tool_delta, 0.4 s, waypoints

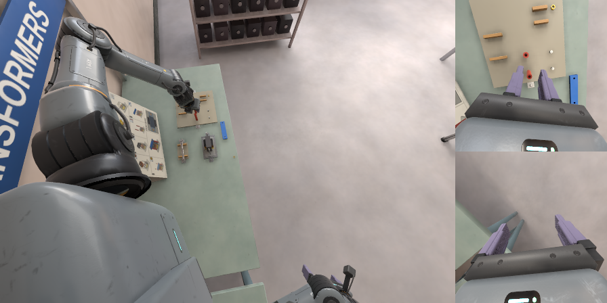R 341 780 -192, 9 97 21, 94 -1 -33, 94. L -182 816 568, 5 95 32, 99 0 -16, 33. Base. Head 62 69. Camera 922, 0 93 36, 100 0 0

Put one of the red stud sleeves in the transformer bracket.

R500500500 L486500539500500500500 B500500500 E499500
